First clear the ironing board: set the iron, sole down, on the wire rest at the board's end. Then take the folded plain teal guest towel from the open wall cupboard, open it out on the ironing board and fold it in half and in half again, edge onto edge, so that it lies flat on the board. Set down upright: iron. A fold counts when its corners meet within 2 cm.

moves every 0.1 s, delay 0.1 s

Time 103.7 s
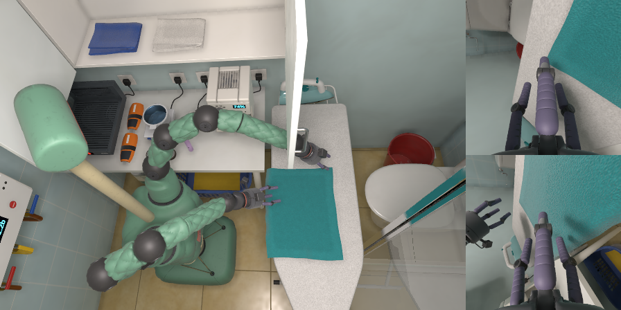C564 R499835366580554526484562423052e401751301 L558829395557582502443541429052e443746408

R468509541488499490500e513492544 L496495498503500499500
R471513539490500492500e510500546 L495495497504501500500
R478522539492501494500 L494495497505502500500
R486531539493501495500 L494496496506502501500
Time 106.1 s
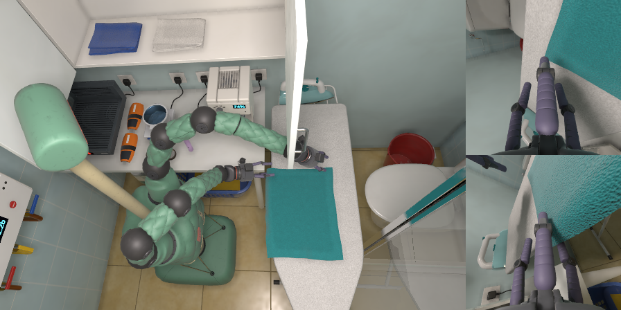C564 R499851398594531515498547412052e415769335 L555828394557582510440549437052e442744405

R495488499
hold
R498496499
hold
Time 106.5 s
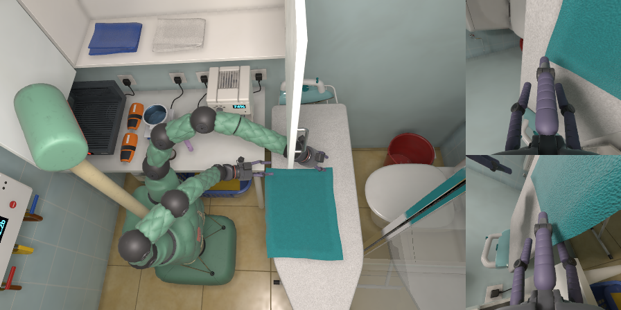C564 R498848397594531515498547412052e414766334 L555828394557582510440549437052e442744405

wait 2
R499498499500500500460
R499498500500500500460
R499498500500500500460
hold
R499499499500500500460
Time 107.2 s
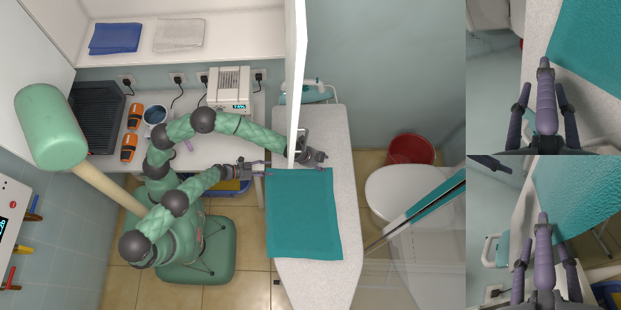C564 R498848398594531515498547412050e413766334 L555828394557582510440549437052e442744405

R499499499501500500462
hold
R499498499
hold
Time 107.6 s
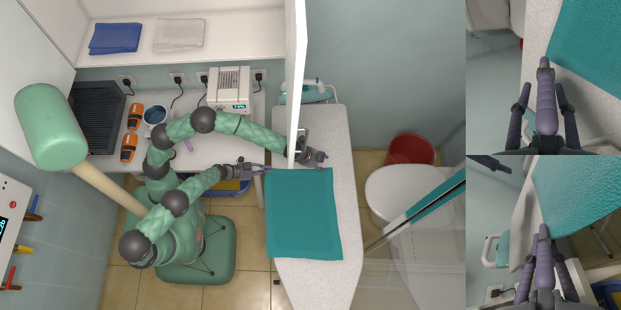C564 R498848398594531515498548412010e413766334 L555828394557582510440549437052e442744405

hold
hold
hold
R502488494506501501500 L501498500
R505478489513503502500 L503498501
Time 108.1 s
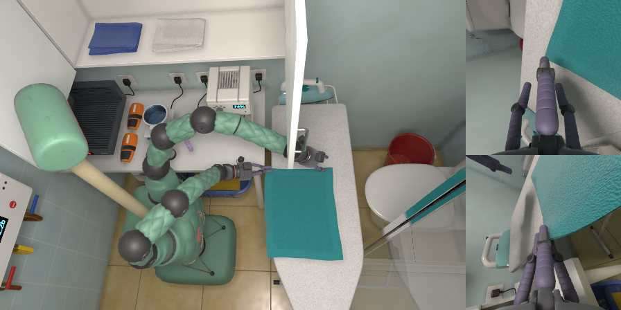C564 R498848397594531515498548412007e413766334 L556828394557582510440549437052e442744405

R507470484518504503500 L505498502
R508468482521505504500e493487474 L505498502
R508468481521506504500e492485473 L506498502
R510467479522506504500e496483475 L505498502
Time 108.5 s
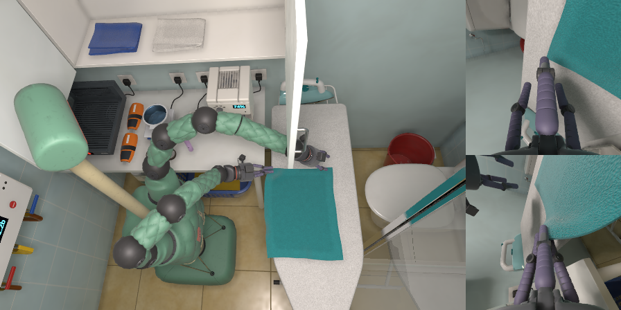C564 R500840393593531517493563423007e412761327 L557827395556582510440549437052e443745405

R510469477521506504500e499480477 L505498502
R511470475521505504500 L505497503
R511472473521505505500 L505498502
R511474471521505505500 L504499502
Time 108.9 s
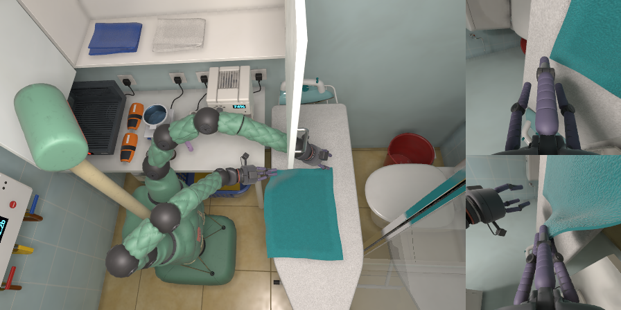C564 R504829385593531519485581443007e410754318 L560827396556582510440549437052e445746405

R511474470521505505500 L504499502
R511476470520505504500 L504498503
R510478473518504504500 L503498502
R508482477515503503500 L503498501
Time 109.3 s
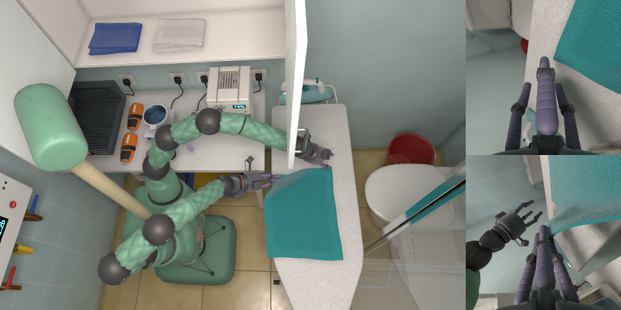C564 R509820375592531522477591467007e407750307 L562828397556582510440549437052e446747406

R505488485510502502500
L500498500
hold
hold
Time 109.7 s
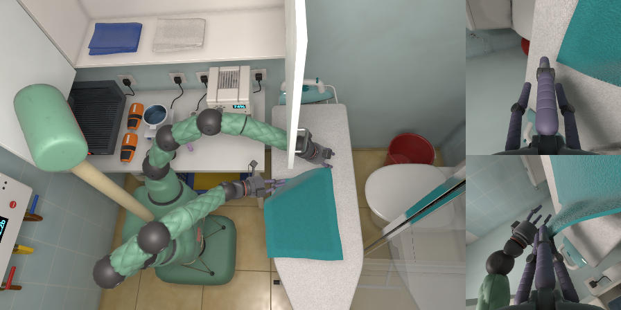C564 R511816369592531523473594480007e404749302 L563828397556582510440549437052e447748405

hold
hold
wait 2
L498497499
hold
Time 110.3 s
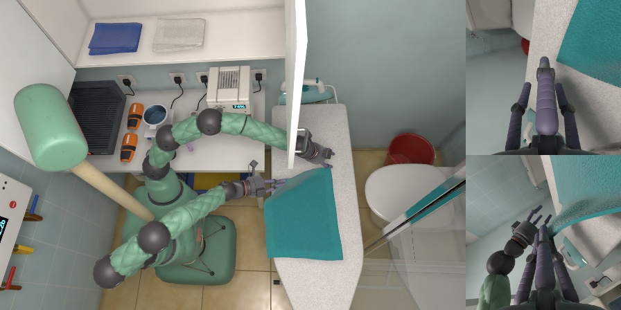C564 R511816369592531523473594480007e404749302 L563828397557582510440549437052e447748406

hold
L499498499
hold
hold
L497501500496504498514
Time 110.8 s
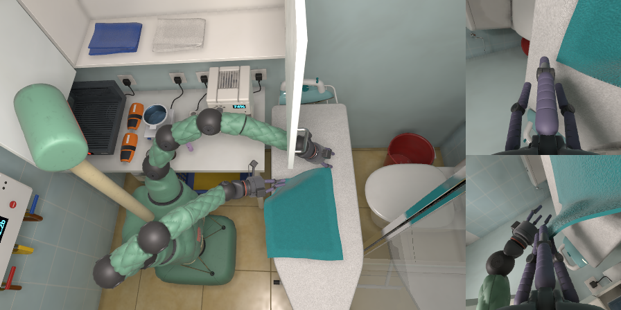C564 R511816369592531523473594480007e404749302 L563827397557582510440549437052e447748406

L494505501492509496500
L492507504489513494500
L491507504488515494500
L493505504489514494500
